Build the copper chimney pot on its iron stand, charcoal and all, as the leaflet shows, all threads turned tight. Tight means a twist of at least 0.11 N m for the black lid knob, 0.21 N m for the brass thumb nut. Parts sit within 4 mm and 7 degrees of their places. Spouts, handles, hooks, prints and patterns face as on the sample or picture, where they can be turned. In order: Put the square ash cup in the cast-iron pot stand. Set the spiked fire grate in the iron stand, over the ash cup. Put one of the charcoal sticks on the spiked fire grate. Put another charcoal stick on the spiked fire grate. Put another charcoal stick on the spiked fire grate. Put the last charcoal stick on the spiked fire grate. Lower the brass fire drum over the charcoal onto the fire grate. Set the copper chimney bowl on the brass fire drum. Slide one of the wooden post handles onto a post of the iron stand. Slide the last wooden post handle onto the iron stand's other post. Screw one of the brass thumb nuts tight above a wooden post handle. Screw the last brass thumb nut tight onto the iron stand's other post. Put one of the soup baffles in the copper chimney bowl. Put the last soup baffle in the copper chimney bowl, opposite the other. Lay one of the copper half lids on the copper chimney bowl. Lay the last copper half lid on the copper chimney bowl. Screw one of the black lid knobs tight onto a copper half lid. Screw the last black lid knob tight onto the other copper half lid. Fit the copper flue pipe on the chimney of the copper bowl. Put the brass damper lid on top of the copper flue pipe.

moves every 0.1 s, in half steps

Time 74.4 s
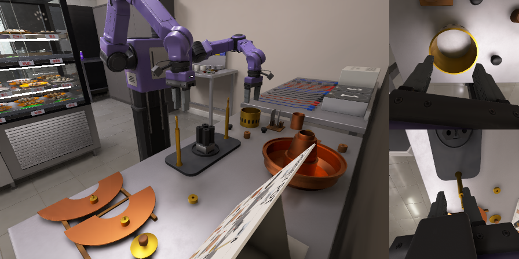C525 R485559419500600500575500434030e434457466 L576582513500600500420500440068e570510595

R410484461500552500500 L500500500
R411498463500552502500
R411508463500550502500
R411518463500550502500
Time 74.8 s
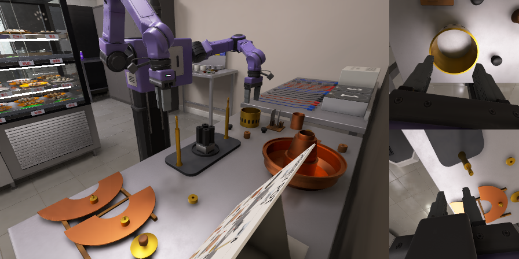C525 R470558413500600500552500415030e429454468 L576582513500600500420500439068e570510595

R411522463500550500500
R411524463500550500500e493500491
R413524465500550500500e495502490
R425522470500542500500e497504488
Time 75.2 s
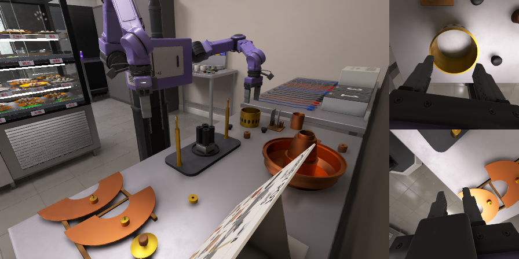C525 R456561407501600500527500404030e427454466 L576582513500600500420500439068e570510595

R444516477500534502500e497504488
R465510487
R483504493498510502500
R494502499
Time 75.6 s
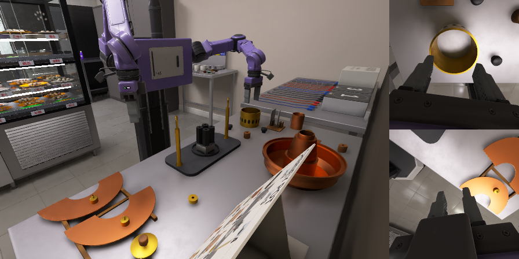C525 R449564404500600500512500401030e426455464 L576582513500600500420500439068e570510595

hold
R500500500500500500500
hold
L500510500
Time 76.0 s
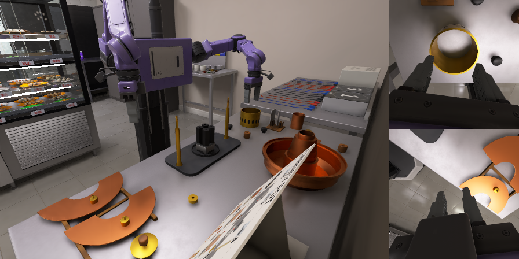C525 R448564404500600500512500401030e426455465 L576582513500600500420500439068e570510595

L500528500
L500548500
L500560498
L502564498
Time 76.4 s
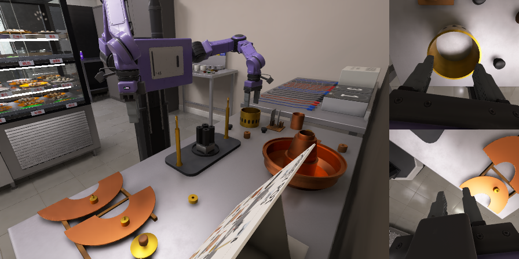C525 R448564404500600500512500401030e426455465 L576588513500600501420500439068e570510593

L500560498
L500550500
L500534500
L500520500
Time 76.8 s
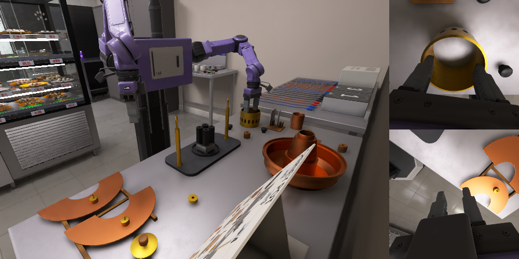C525 R448564404500600500512500401030e426455465 L576597513500600501420500439068e571512590

hold
L500504500498500500525
hold
hold
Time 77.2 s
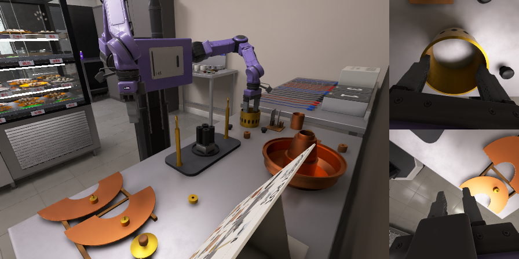C525 R448564404500600500512500401030e426455465 L577598513500600500420500439079e572512590

hold
L500500500500500500500
L500498500
L498482498500500500508
L494456495
L485424483
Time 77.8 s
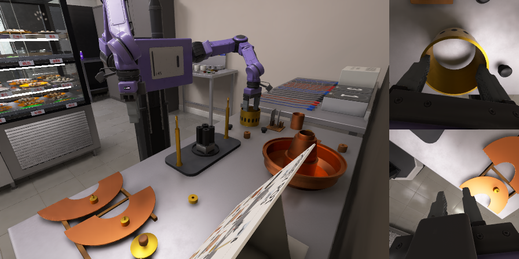C525 R449564404500600500512500401030e426455465 L576595512500600500420500439080e571511591

L469400466500498500500
L456388449
L445386438500496500500
L440388433
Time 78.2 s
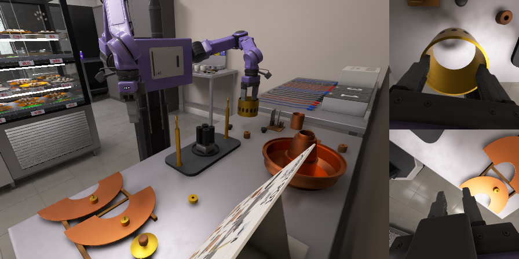C525 R448564404500600500512500401030e426455465 L569577504500600500421500438080e571505587

L438390431500496500500
L438390431500496500500
L438390431500496500500
L436390431498496500500
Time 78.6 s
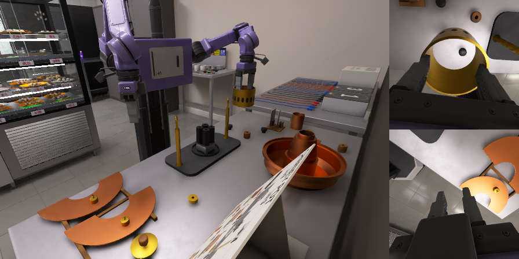C525 R449564404500600500512500401030e426455465 L559560493500600500423500436080e570495577

L436392429498496500500
L432400425498496500500
L425412418500496500500
L418432408500494500500
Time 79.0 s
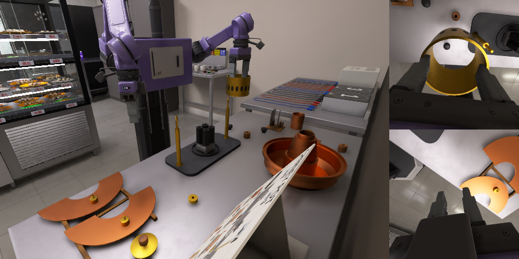C525 R449564404500600500512500401030e426455465 L548544481500600500424500435080e567486565

L412454401500494500500
L407476395500494500500
L405490393498494500500
L405506395498494500500
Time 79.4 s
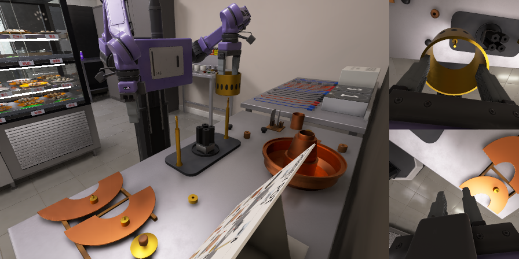C525 R448564404500600500512500401030e426455465 L533540464500600501427501432080e560481546

L407520395498494500500
L411540399498494500500
L418558404498494500500
L424578412
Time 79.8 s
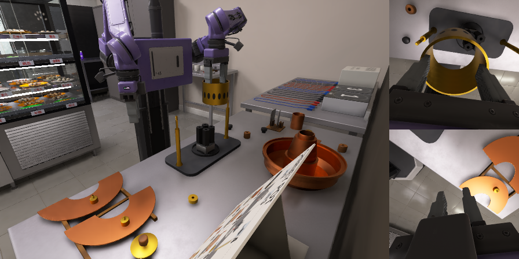C525 R448564404500600500512500401030e426455465 L519546448500600500429500429080e551483528

L431592421500496500500
L447608436500496500500
L464622457
L482634475
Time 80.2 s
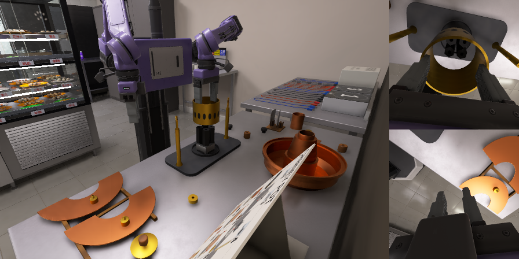C525 R448564404500600500512500401030e426455465 L509564438500600501430501428080e543492514

L495640490
L502628498
L504606502
L502572502498500498500
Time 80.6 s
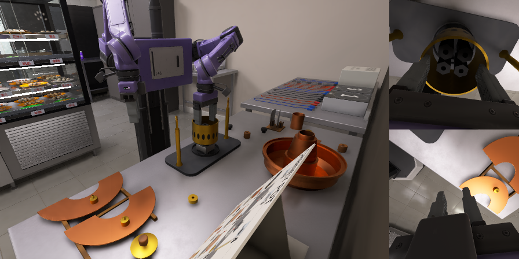C525 R449564404500600500512500401030e426455465 L509584437500600501431500428080e544503510

L502540504
hold
hold
hold
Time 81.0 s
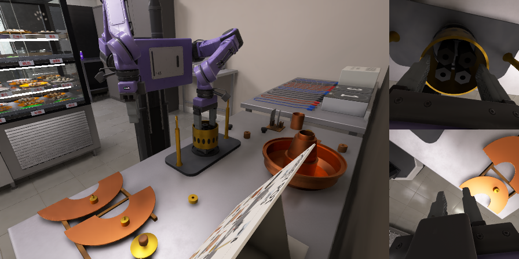C525 R448564404500600500512500401030e426455465 L509587438501600500431500428080e544506509

L500498500
hold
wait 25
L500512500
L500524500500500502500
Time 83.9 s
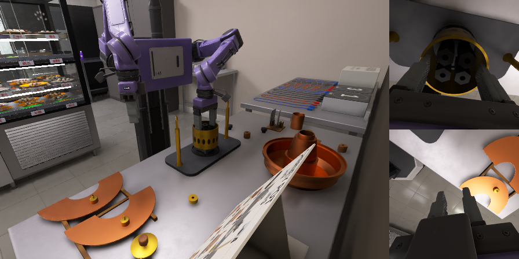C525 R448564404500600500512500401030e426455465 L509588438500600500431500428080e544506509

L500532502
L500526502
L500522502
L500516500
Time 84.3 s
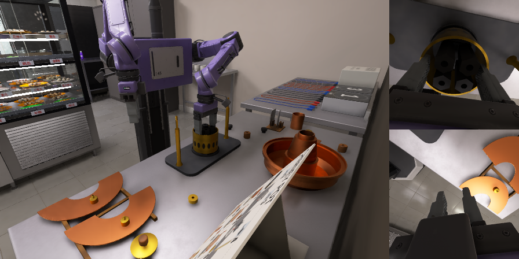C525 R448564404500600500512500401030e426455465 L509593438500600500431500428080e544509509

L498516500
L498514500
hold
hold
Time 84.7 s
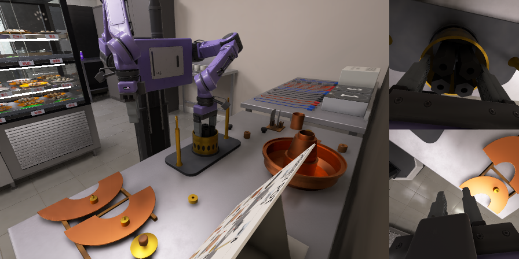C525 R448564404500600500512500401030e426455465 L509595438500600500431500428080e544510508

hold
hold
L500502502500500500500
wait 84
L502502500500500500494
hold
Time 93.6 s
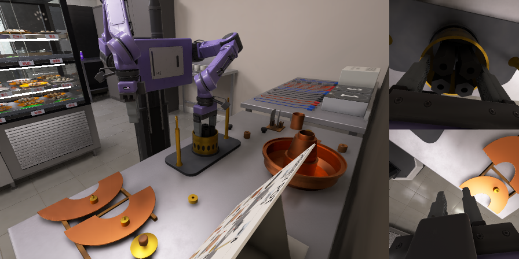C525 R448564404500600500512500401030e426455465 L509595438500600500431500428074e544510508

hold
hold
R506502498500504500512 L498490500
R523508490500510500500 L498466500
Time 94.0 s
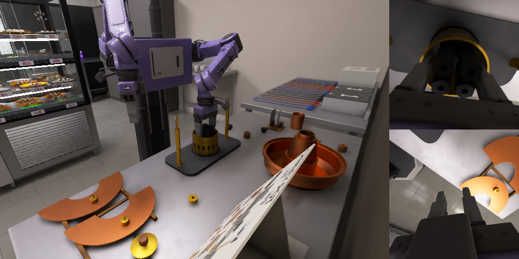C525 R449564404500600500511500401037e426455464 L509595438500600500431500428074e544510508

R547518482500520500500 L508440497
R572528470500532500500 L529418492500498500500
R591536462500542500500 L559418485
R605540457500548500500 L594442476500496500500
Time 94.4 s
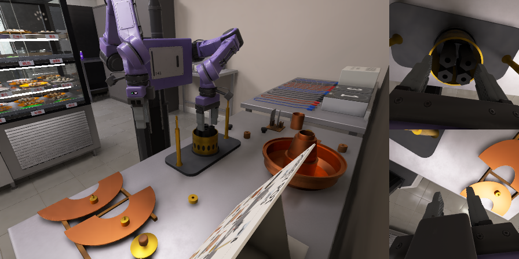C525 R458567400500600500496500400042e434459460 L513584437500600500431500428074e545505510

R611542457500550500500 L618474470
R611544457500550498500 L634504465500496500500
R611544457500552498500 L628518467500496500468
R611544457498552498500e574580472 L606522473
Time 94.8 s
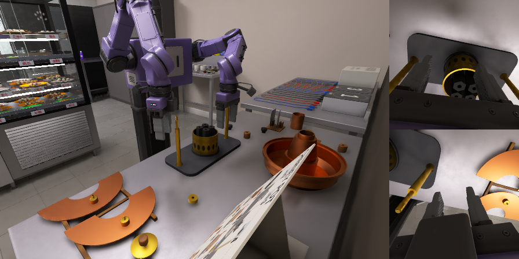C525 R475574393499600501469500405042e447470454 L533582431500600500432500426070e547506511

R611542457498550498500e570586472 L577518482
R609540459498550498500 L543512490500498498500
R601538462500546498500
R584532467500540498500
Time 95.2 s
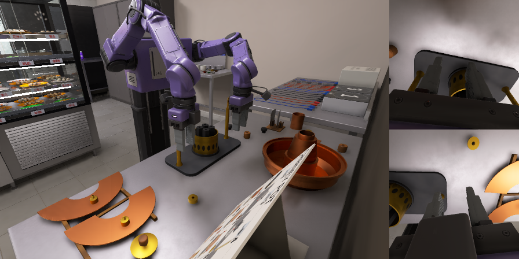C525 R493581386500600500443500418042e457484449 L542584429500600500433500426042e547510510

R562524475500528498500
R535514485
R515506493498508500500
hold
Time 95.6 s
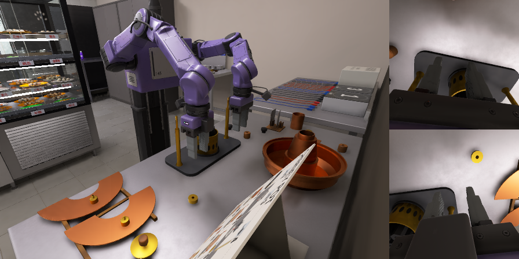C525 R501584383500600500434500425042e460492446 L542584429500600500433500425042e547510510

hold
hold
hold
B506500505
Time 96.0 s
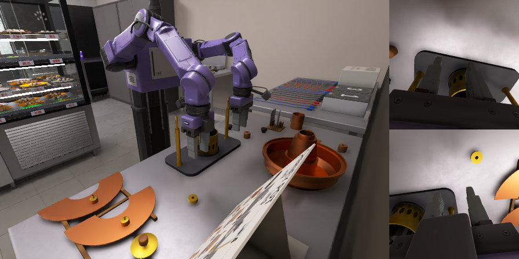C525 R501584382500600500433500426042e460492446 L542584429500600500433500425042e547510510

B517500514
B532501526
R510504497 L510506495 B545501536
B555502544
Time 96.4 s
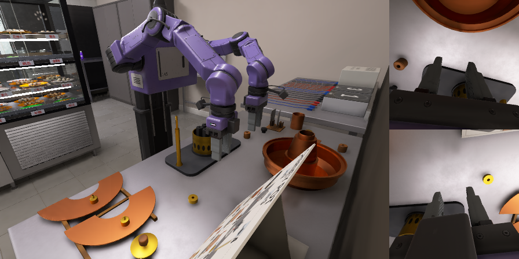C525 R522584377500600500439500421042e474492439 L560584426501600500439500420042e556510509

B561503548
L502500502 B562503550
B559502545
B551502540
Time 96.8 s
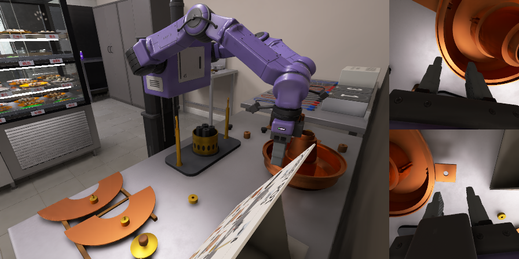C525 R562584371500600500451500413042e505492426 L593584425500600500451500413042e577510506

B541501533
B527501523
R494496502 L494496502 B513500510
R492496501 L492494501
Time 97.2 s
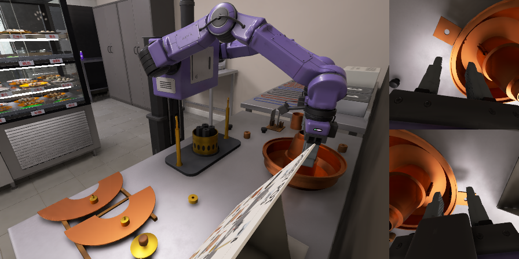C525 R579585371499600500456500410042e522492421 L606585426500600500456500410042e588510506

hold
hold
hold
hold
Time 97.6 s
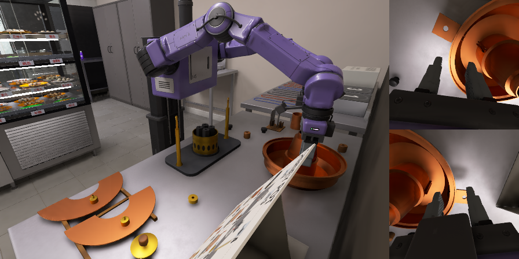C525 R577584370500600500456500410042e521492421 L605584426500600500456500410042e587510506

hold
hold
hold
L498500500
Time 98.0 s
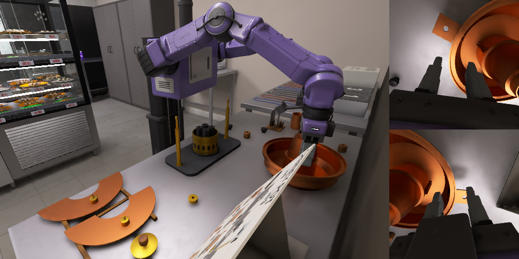C525 R577584370500600500456500410042e521492421 L605584426500600500456500410042e587510506

R500500500
hold
hold
R500516502 L500516502
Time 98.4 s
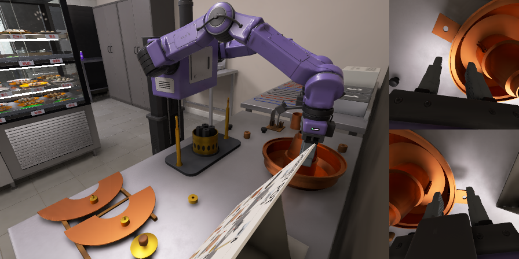C525 R577584370500600500456500410042e521492421 L605584426500600500456500410042e587510506

R502536504 L502536504
R502554506 L504554504
R504562506 L504562504
R502560504 L502562502
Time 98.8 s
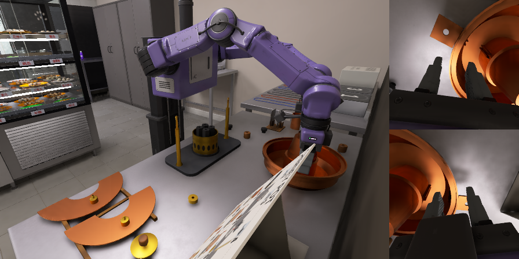C525 R578592371500600500456500410042e523496420 L606592427500600500456500410042e588514506

R500558502 L498558502
R498552500 L498554500
R500548500 L500548500
R500538500 L500540500
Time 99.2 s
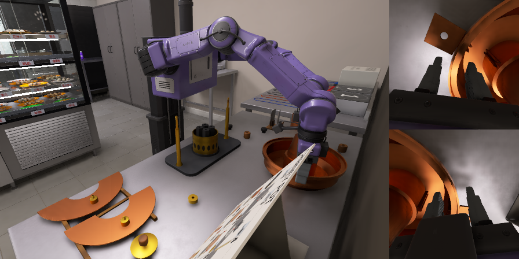C525 R578601371500600500456500410042e524501419 L605601427500600500456500410042e587519504

R500526500 L500526500
R500512500 L500514502
hold
hold
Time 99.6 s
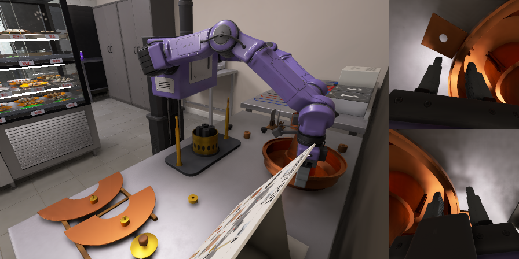C525 R578603371500600500456500410042e524504418 L605604427500600500456500410042e587521504

L500500500
R500500500500500500460 L500500500500500500460
R500500500500500500460 L500500500500500500460
R500500500500500500474 L500500500500500500460
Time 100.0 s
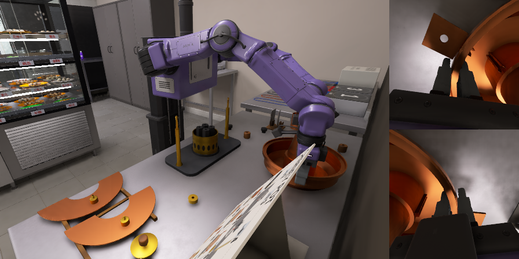C525 R578603371500600500456500410016e524504418 L606604427500600500456500410016e587521504

L498500498500500500484
R500496500 L498496500
R498480502 L496478500
R492458503 L492456501
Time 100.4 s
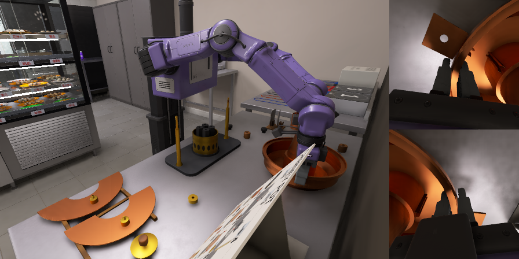C525 R578603371500600500456500410016e524503418 L605603427500600500456500410016e587521505

R480430504 L480430502
R466410507 L464410505
R451400510e476414530 L449400508
R441404511 L441402509
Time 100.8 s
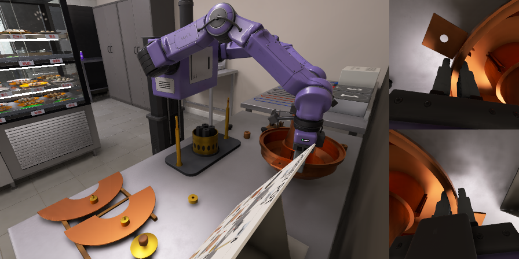C525 R573590372500600500456500410016e521493421 L600591428500600500456500410016e589513507

R437408511 L435408509
R435414511 L433412510
R433414510 L431412510
R431414512 L431412510
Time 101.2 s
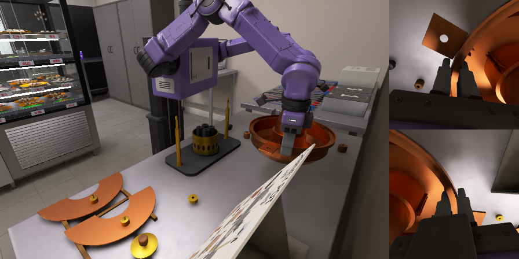C525 R562577373501600501456501410015e515479426 L590578429500600500456500410016e589504511

R431414512 L431412510
R433414512 L431414510
R435416511 L433414510
R437420511e455450538 L435418509
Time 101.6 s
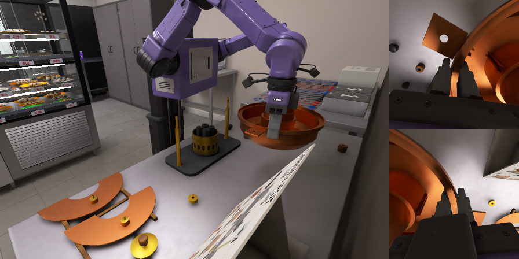C525 R552565375501600500456501410015e507468430 L579565430500600500456500410016e587496513

R445430511 L443428509
R456444508 L454442508
R472462506 L470460504
hold
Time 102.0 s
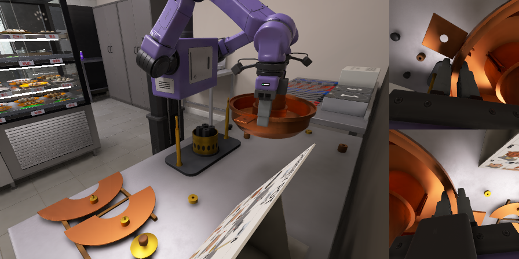C525 R545557376501600501456501410015e501462435 L573557431500600500456500410016e586491514

hold
L496492502500500500500
hold
R498494502498498500500 L496492502
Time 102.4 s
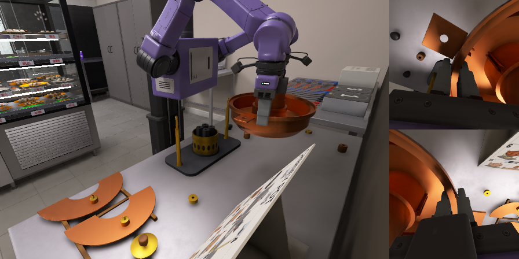C525 R545557376500600501456501410015e500462435 L572557431500600500456500410016e585490514

hold
hold
hold
B497500500
B488500500
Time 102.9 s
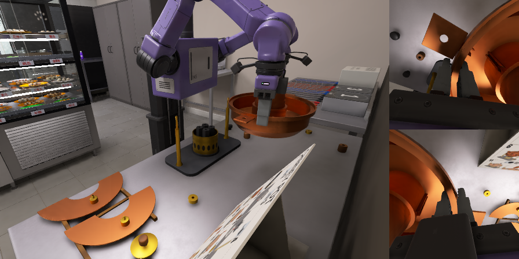C525 R545557376501600501456501410015e500462435 L572557431500600500457500410016e585490514

B474500500
B460500500
B449500499
B442500499
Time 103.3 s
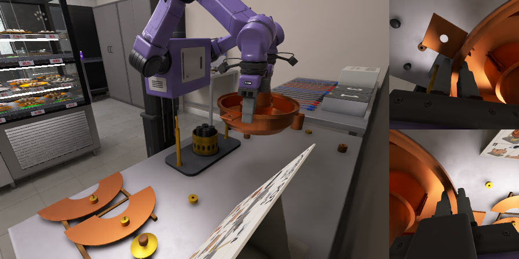C525 R534557384500600501456501410015e488462443 L561557440499600500457500410016e573490523

B437500500
B435500500
R500496502498500502500 B436500501
B441500500
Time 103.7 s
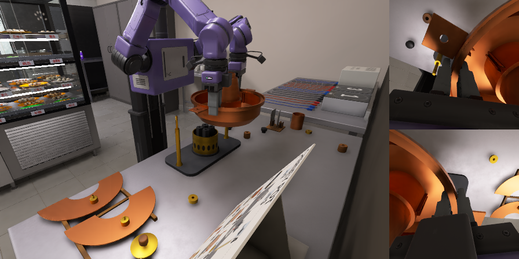C525 R511557399501600501456501410015e466462458 L539557455500600500457500410016e551490537

B449500501
B460500500
B473500501
R506498498 B488500500
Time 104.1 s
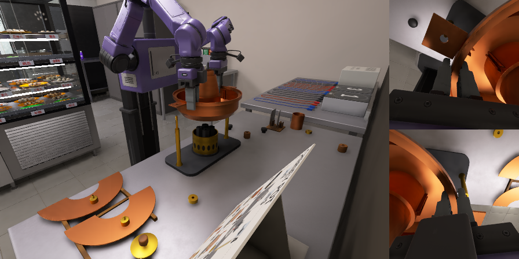C525 R496556410501600500456501410015e452462468 L523556465500600500457500410016e537490547

hold
hold
hold
hold
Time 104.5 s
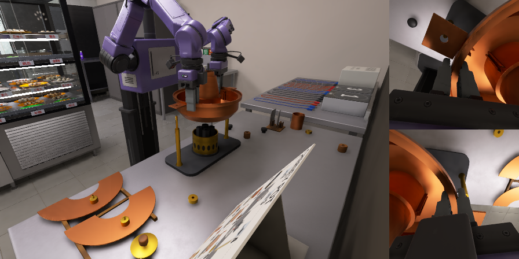C525 R497557409500600501456501410015e452462468 L524557465499600500457500410016e537490548

hold
R491498507500500498500 L493498507
R489506507500502498500 L493506507
R489512509 L493512507500502498500
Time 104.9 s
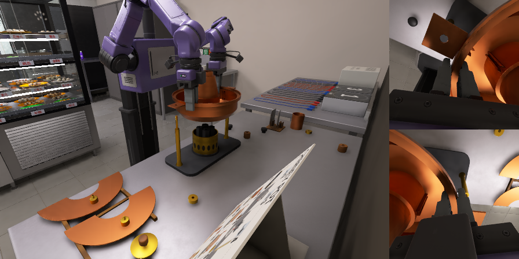C525 R496557410501600501456501410015e451462468 L523557465500600500457500410016e537490548

R491512507 L493512507
R493506507 L495508506
hold
hold
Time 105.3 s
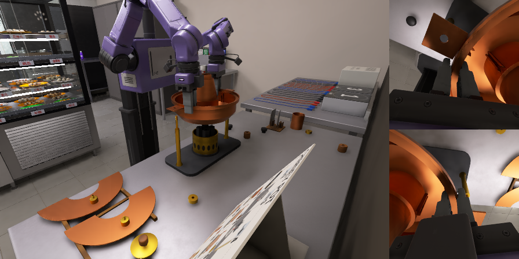C525 R495560411502600501456502410015e451462468 L522560466500600499456499410016e537491548

L498494502
R496494502498500502500
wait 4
R496492504 L498492502
hold
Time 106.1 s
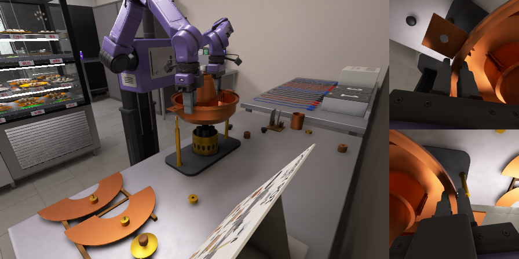C525 R495560411501600501455501410015e451462469 L522560466500600500456500410016e537491548

hold
hold
hold
R502504500498498502500 L500506502
R506516498 L502518500500498498500
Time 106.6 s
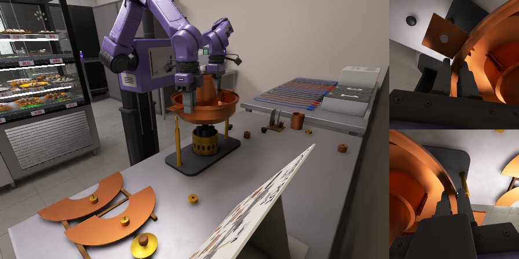C525 R495560411501600501455501411015e451461469 L522560466500600500456500410016e537491548

R506526498496498502500 L502530500
R504528500 L502530500
R500522500 L500524500
R498514502 L498514502
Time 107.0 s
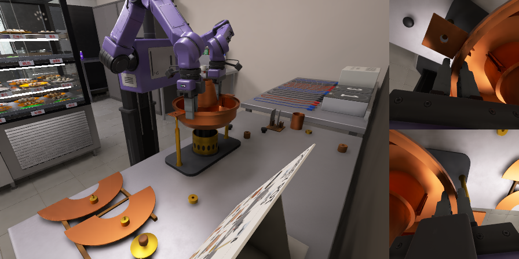C525 R496565410501600500456500410015e453463467 L523566466500600499457499410016e538494547

R496510502 L498510502
R498506504 L498506502
L498504502
R498498502
